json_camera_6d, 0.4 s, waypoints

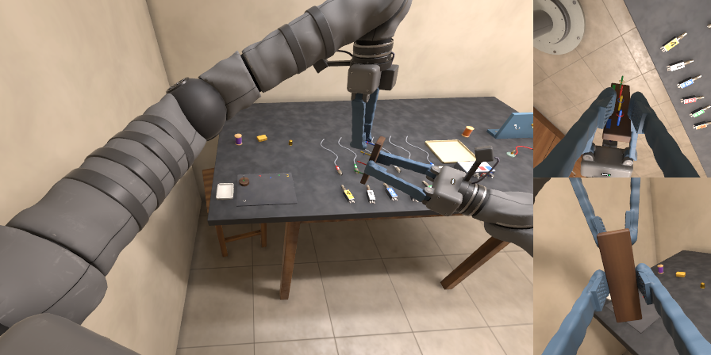R 243 -32 550, -81 -41 41, 58 -56 59, 32. L 205 -83 538, 13 78 62, 58 -57 59, 16. Camera 631, 0 -72 -69
{"right": {"position": [0.243, -0.032, 0.550], "rotation": [0.011, -0.718, -0.696, 0.580, -0.563, 0.589], "gripper": 0.032}, "left": {"position": [0.205, -0.083, 0.538], "rotation": [-0.808, -0.279, 0.519, 0.575, -0.565, 0.592], "gripper": 0.016}}

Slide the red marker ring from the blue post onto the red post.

{"right": {"position": [0.243, -0.032, 0.550], "rotation": [0.011, -0.718, -0.696, 0.580, -0.563, 0.589], "gripper": 0.022}, "left": {"position": [0.212, -0.079, 0.534], "rotation": [-0.808, -0.279, 0.519, 0.575, -0.566, 0.592], "gripper": 0.016}}
